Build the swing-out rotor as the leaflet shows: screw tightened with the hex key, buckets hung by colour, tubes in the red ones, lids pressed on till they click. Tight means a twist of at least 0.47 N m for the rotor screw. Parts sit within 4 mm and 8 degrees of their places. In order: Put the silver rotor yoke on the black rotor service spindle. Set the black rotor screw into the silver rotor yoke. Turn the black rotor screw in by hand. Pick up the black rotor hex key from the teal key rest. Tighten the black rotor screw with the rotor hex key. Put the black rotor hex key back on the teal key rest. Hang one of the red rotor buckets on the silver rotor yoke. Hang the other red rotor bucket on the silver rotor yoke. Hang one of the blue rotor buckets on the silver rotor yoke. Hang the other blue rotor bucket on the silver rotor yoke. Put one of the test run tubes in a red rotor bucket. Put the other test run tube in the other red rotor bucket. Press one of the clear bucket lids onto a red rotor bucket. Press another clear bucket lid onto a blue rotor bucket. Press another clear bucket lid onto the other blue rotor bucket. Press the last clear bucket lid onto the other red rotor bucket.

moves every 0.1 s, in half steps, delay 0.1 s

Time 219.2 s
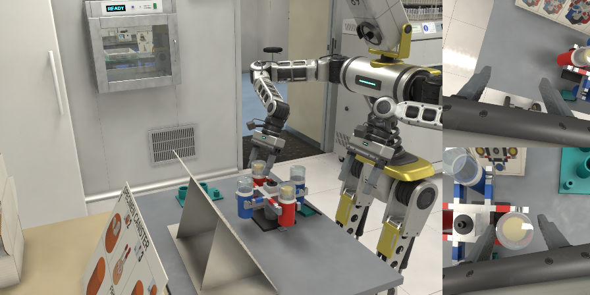C521 R525647563466591475440500580070e536579647 L582626489462591482456499590080e661577456

hold
hold
R500498500
R500490500
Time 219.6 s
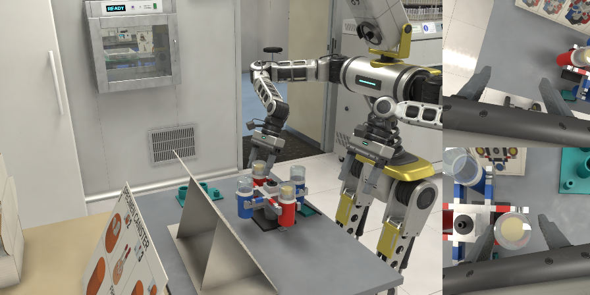C521 R525647563466591475440500580070e536579647 L582625489462591482456499590080e661577456

R500482500
R500468502
R500456506500502500510
R497448518500504500500e505470522
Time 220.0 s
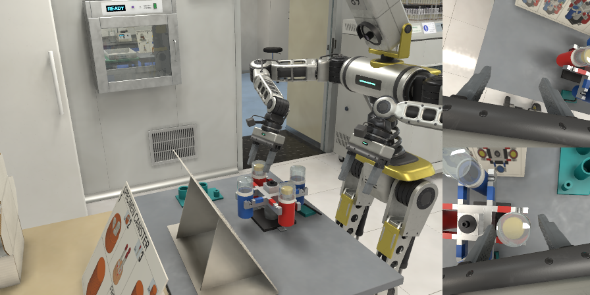C521 R525641564466591475440500580070e536575648 L582625489462591482456499590080e661577456

R492446534500508500500e508466532
R487450553500512500500
R484458571500516500500
R482468583500520500500
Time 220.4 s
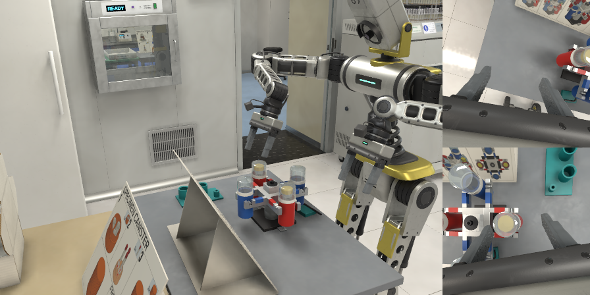C521 R523630573464591477446500584080e539570659 L582625489462591482456499590080e661576456

R482476587500520500500
R482486591500520500500
R480494591500520500500
R480500587502518500500
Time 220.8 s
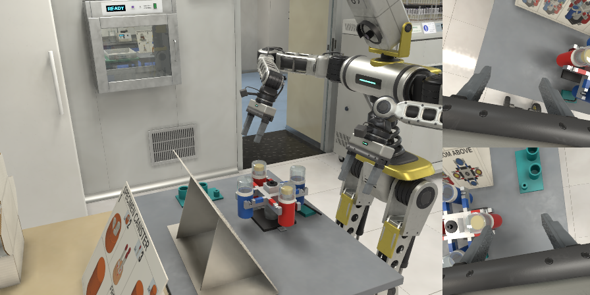C521 R519625593461590482460501592080e549570676 L582626489462591482456499590080e661576456

R484502577502516500500
R489500556500512500500
R492500534500508500500
R495500514
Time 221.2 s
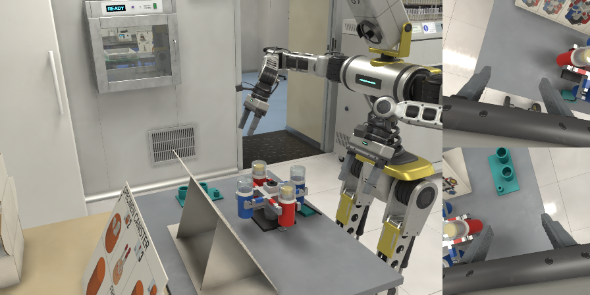C521 R517625608459590487470501595080e556572685 L582625489462591482456499590080e661576456

R498500504
hold
hold
hold
